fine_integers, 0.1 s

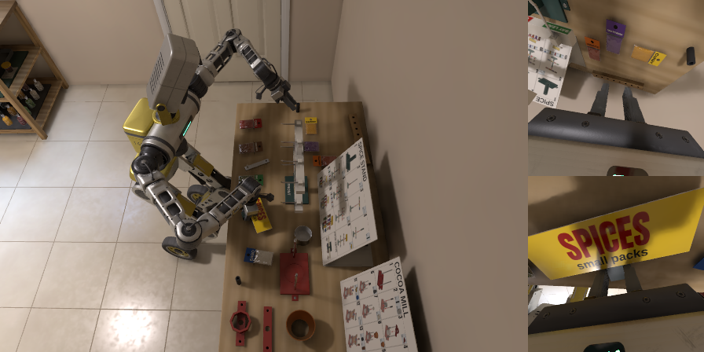R 390 -165 19, -15 -10 -98, 59 -81 -1, 25. L 464 302 216, 64 0 -77, -19 97 -16, 26. Base. Camera 720 -801 1402, -19 51 -84, 95 30 -4
39042,-16514,1884,29273,9560,-2652,2508,46414,30195,21557,-3127,24267,-1159,2573,0,0,0

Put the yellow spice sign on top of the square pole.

39185,-16348,4151,29296,9563,-2449,12,46409,30201,21561,-3128,24267,-1161,2573,-3,3,3
